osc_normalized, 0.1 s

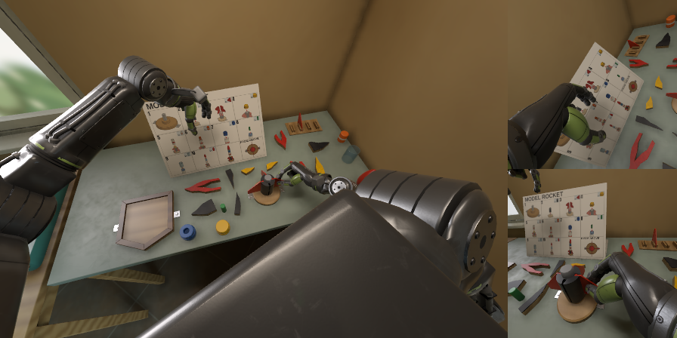R 316 -312 76, 38 61 -70, 90 -40 14, 0, tips 14 40 123, 23 51 125, 7 51 125, -10 43 56, -22 42 51. L 536 -150 273, -1 0 -100, -62 78 0, 62, tips 15 -8 125, 24 -85 126, 7 -85 126, -10 -40 66, -22 -39 60. Base. Camera 80 -42 674, 46 -31 -83, -56 -83 0

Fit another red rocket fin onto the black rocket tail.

[0.001, 0.002, -0.004, 0.000, 0.000, 0.000, 1.00, 0.000, 0.000, 0.000, 0.000, 0.000, 0.000, 0.000, 0.000, 0.000, 0.000, 0.000, 0.000, 0.000, 0.000, 0.000, 0.000, 0.000, 0.000, 0.000, 0.000, 0.000, -0.30, 0.000, 0.000, 0.000, 0.000, 0.000, 0.000, 0.000, 0.000, 0.000, 0.000, 0.000, 0.000, 0.000, 0.000, 0.000, 0.000, 0.000, 0.000]
